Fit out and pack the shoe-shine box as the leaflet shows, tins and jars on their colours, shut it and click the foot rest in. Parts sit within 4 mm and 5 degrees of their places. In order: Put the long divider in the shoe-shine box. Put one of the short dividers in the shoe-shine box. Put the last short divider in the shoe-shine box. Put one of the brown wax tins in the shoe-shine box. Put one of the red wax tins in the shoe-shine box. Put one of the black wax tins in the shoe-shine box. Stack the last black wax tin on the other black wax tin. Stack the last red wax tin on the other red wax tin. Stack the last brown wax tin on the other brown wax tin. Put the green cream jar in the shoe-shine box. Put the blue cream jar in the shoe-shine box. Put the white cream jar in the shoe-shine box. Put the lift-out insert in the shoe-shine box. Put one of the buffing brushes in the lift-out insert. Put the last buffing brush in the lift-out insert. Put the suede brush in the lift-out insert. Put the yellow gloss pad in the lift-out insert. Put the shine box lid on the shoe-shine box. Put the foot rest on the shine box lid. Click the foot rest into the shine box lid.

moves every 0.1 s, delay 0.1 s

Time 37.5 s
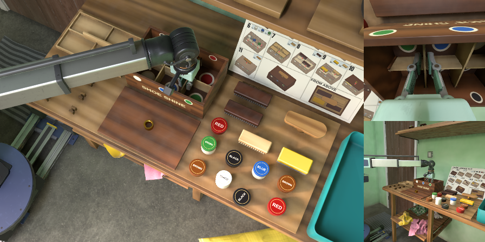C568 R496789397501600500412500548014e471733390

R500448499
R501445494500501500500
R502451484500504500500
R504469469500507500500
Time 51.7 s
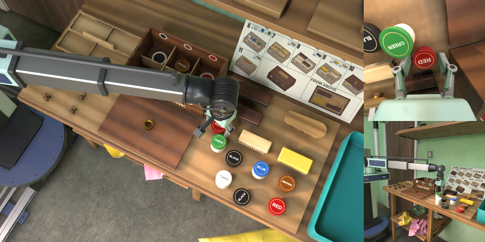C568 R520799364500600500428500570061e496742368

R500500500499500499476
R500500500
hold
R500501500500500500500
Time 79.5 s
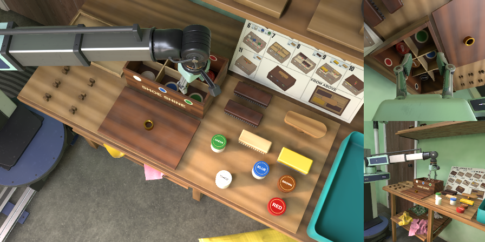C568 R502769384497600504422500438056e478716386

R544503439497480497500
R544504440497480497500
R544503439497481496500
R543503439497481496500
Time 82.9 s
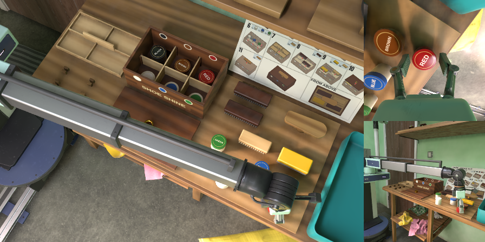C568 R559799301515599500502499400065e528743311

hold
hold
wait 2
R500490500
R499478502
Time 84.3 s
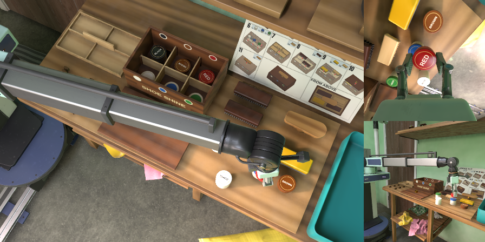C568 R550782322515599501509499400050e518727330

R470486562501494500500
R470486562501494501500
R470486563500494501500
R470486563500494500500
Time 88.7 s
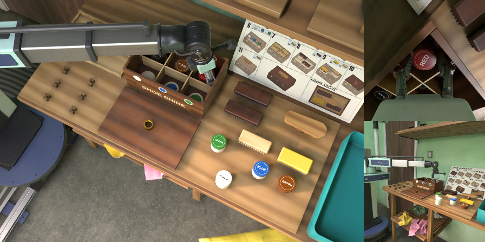C568 R512791405514599505536500407056e480736402

R501456500
R500446500
R500440499
R504447494
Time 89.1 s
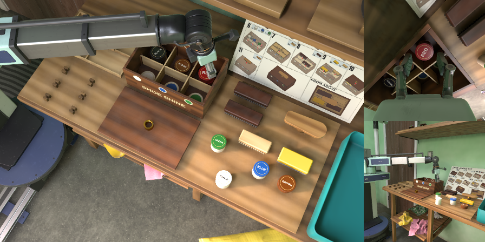C568 R512777405514599505536500407056e480725402

R510461485500501500500
R519480473
R528497459501501499500
R534508449501501499511
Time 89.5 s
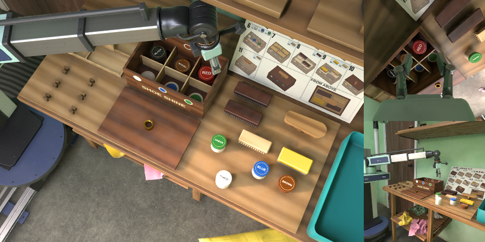C568 R516765400514599505535500406056e482712399

R538514444501502499500
R539516442500502499500
R539516441500502499500
R539516441
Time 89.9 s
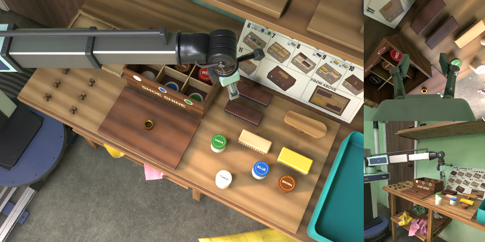C568 R528769381515599506534501406067e493715383

R539516441500502498500
R539516441
R539517441500502498500
R539516441
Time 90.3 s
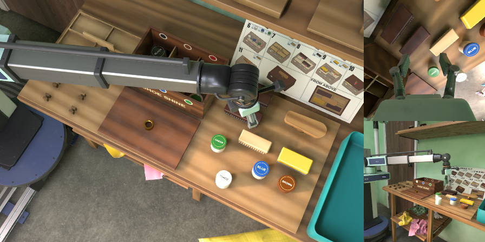C568 R541774361517598506532500405067e505720365

R539516441
R539515442500502498500
R539516441
R539515442500502498500
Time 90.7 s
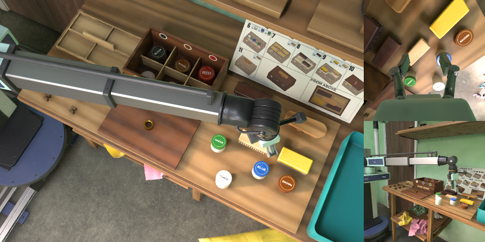C568 R553780341518598506530500405067e517725347

R538514443
R534512450500501499500
R526510460500501499500
R517507474
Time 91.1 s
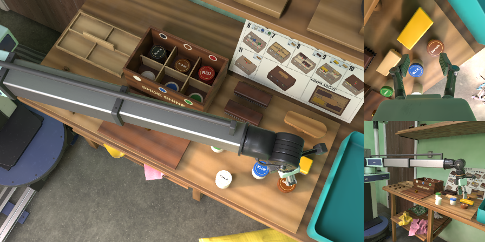C568 R564784324519598506529500404067e529729329

R509503486
hold
R501500499
hold
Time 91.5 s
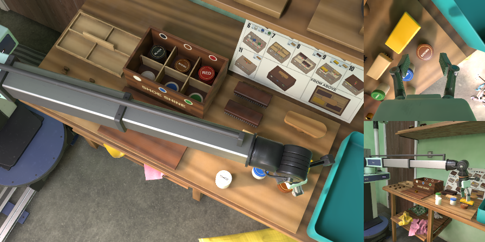C568 R568785317520598506528500404067e533731323

hold
R500509500
R500517500500501500500
R500527500
R500530499
R500529499
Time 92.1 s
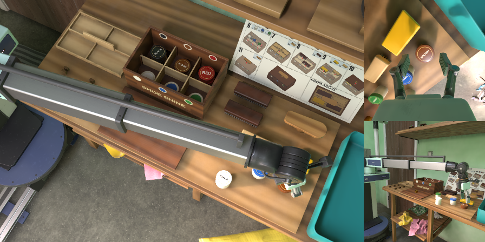C568 R568790317520598506528500404067e533735323

R499525499
R500517500500500499500
hold
R500502500
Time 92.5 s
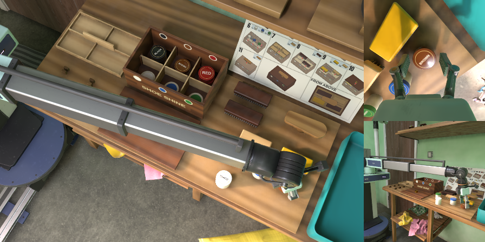C568 R568799317520598506528500404067e533743322

hold
R500500500500500500471
hold
hold
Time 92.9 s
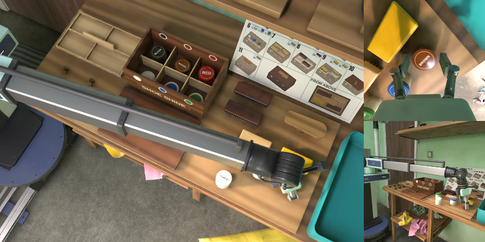C568 R568799317521598506528500404063e533743322

hold
R500501500
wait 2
R500490500
R499477502
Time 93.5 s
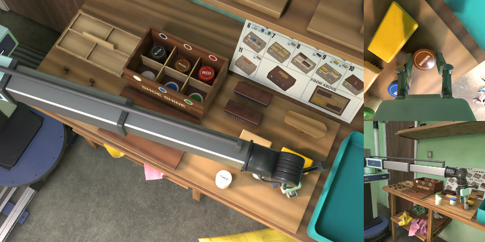C568 R568799317521598506528500404050e533743322

R495460507
R489450514
R480451525
R471458535
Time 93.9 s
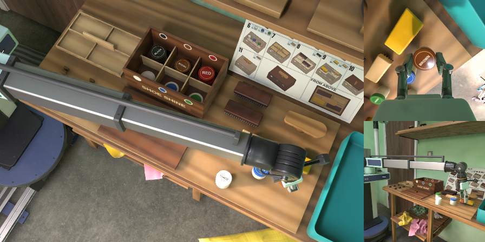C568 R567789319521598506528500404050e531734324

R463469545500499500500
R459479550
R457485554501498500500
R456488555
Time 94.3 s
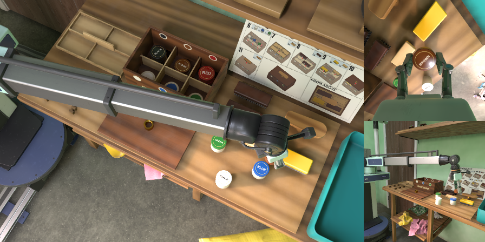C568 R554776335521598506528499404050e520723337

R456488555
R455488556500499501500
R455488555
R455489555500498501500
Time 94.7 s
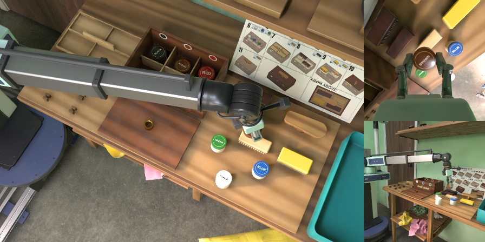C568 R540772354521598506530500404050e506720354

R456489555
R456489555
R456488555500499500500
R455488555500498500500
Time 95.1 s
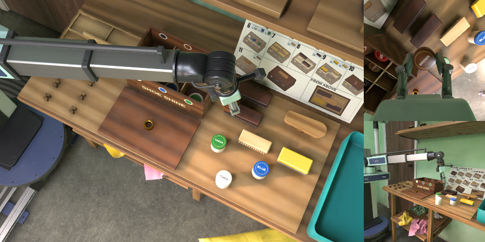C568 R528769370520598506531500405050e492716371

R455489555
R456490555
R456493555501499500500
R456497556501499500500
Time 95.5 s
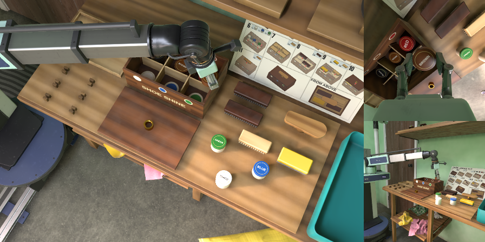C568 R511765392520598507533500405050e477713388

R457505554501498500500
R459511550
R467514541
R476513530
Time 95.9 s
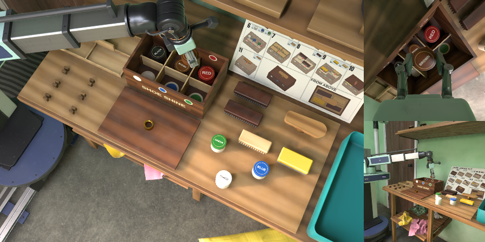C568 R498767410520598507534500406050e463714403

R486508517
hold
hold
R500500501
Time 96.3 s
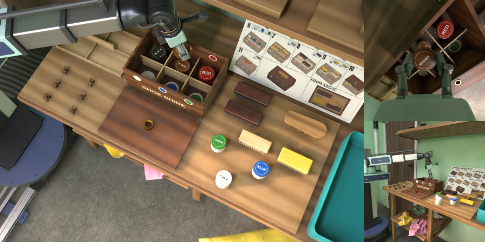C568 R493769416520598508534500406050e457717410

hold
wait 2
R500506500499499500500
R500513500
R500522500
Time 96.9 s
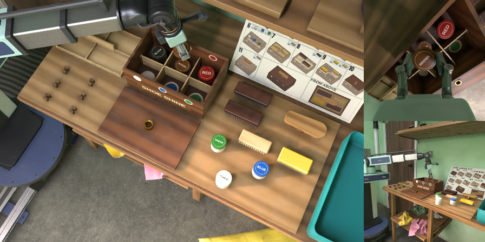C568 R493770416520598508534500406050e457718410

R500528500
R500531500
R500531500
R500530500
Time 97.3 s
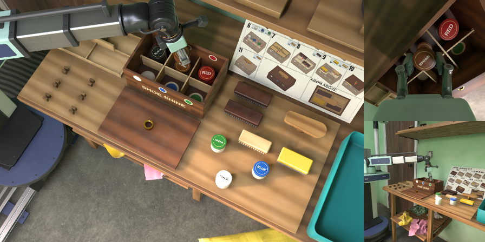C568 R493778416520598507535500406050e457725410

R500529500
R500527500
R500523500
R500515500
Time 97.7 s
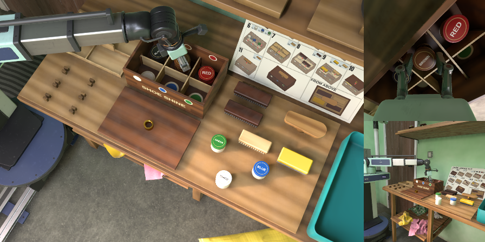C568 R493788416520598507535500406050e457733410

hold
R500502500
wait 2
R500501500500500500510
R500501500500500500505
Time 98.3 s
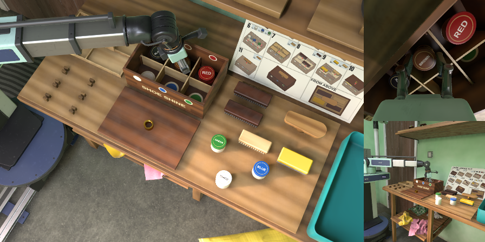C568 R493792416520598507535500406050e457736410

hold
hold
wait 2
R500494500
R500485500
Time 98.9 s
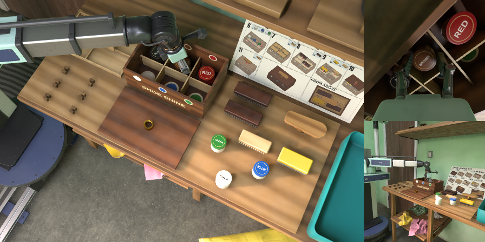C568 R493792416520598507535500406055e457737410

R500471500
R500456500
R501448498500498500500
R502447494500496501500
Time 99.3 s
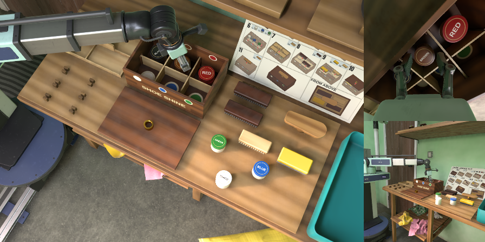C568 R493784416520598507535500406055e457730410

R507457483499491502500
R514473468498483503500
R520488453498475504505
R525498443497469505500
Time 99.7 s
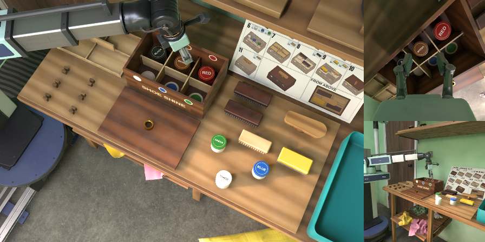C568 R495769411518598508544499410055e460717406

R527502437496466505500
R528504434495465505500
R528504433495464504500
R528504433495464503500
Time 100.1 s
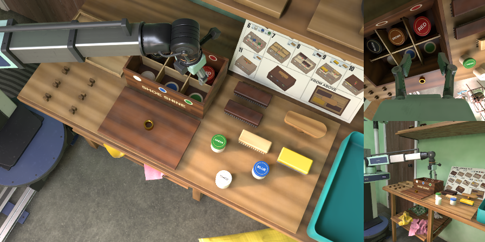C568 R503769391509599509573500432060e473716388

R528506434494464503500
R528510435494465502500
R527517438494466502500
R524527443494469501500
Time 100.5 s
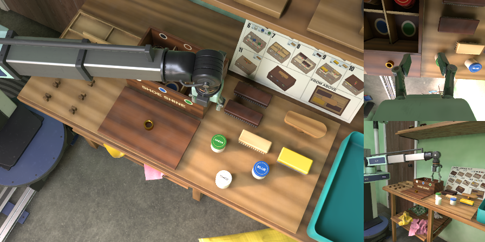C568 R512771369502600506595500467060e486717370

R519532454495475500500
R514532468496483500500
R508523481498490500500
R504513491
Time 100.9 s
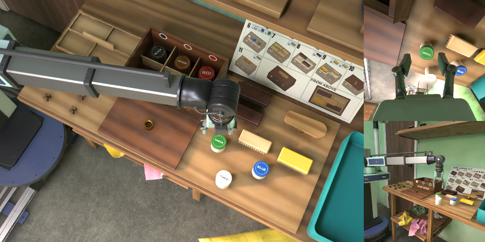C568 R519780352500600501600500498060e494725358

R501505496499498500500
hold
R500500500
hold
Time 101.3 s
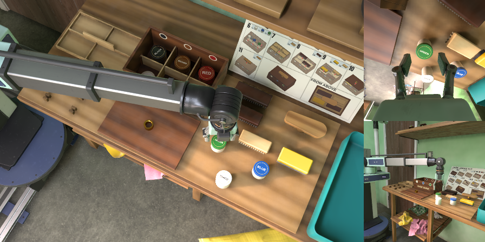C568 R519783350500600500600500502060e495728356

R500501500
R500506500
R500513500
R500520500
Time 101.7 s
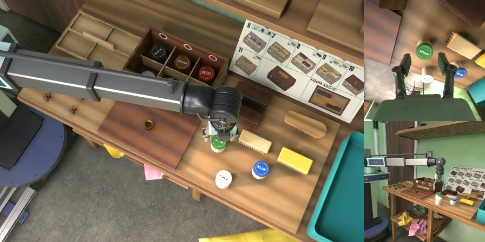C568 R519784350500600499600500502060e495728356

R500524500501500499500
R500523500
R499519500
R500512500
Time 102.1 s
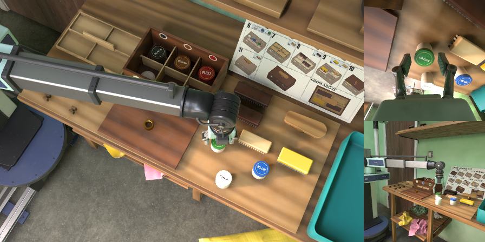C568 R519792350500600500600500502060e495735356

hold
R500502500
hold
R500500501500500500471
R500501500
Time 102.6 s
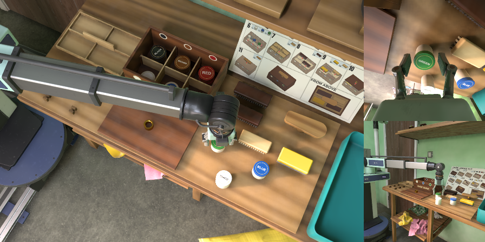C568 R519794350501600500600499502060e495737356

hold
hold
hold
hold
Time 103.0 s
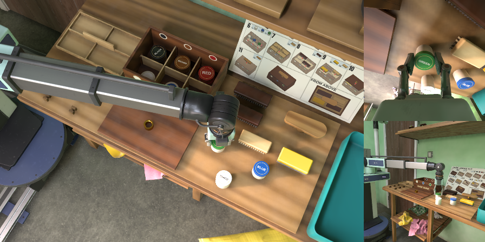C568 R519794350501600500600499502045e495737356

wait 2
R500490500
R500477500
R499459502
R498446506
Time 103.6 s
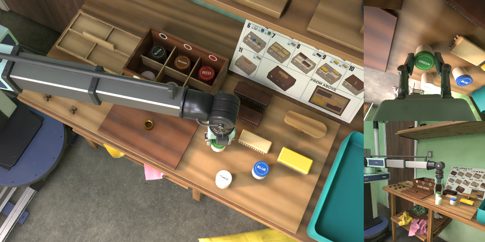C568 R519790350501600500600499502045e495735356

R494442514500498500500
R489443523500496500500
R483450535500494500500
R478458546500493501500
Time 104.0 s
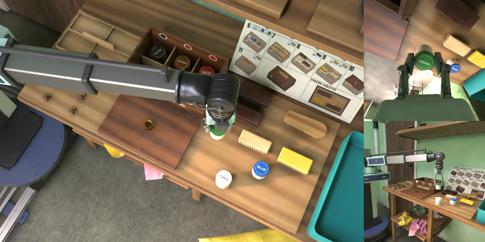C568 R517771355501600500600499505045e493719359

R475467555500492501500
R473477559500491500500
R472488559500491500500
R473499556500491500500
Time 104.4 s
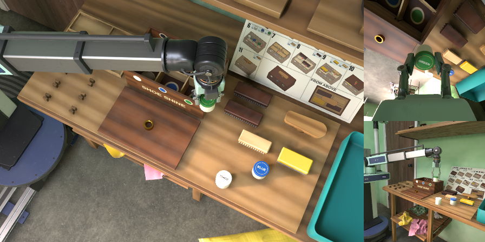C568 R509761373500600500599500514045e486708374

R479508544
R486514531501495500500
R493512516
R497507507
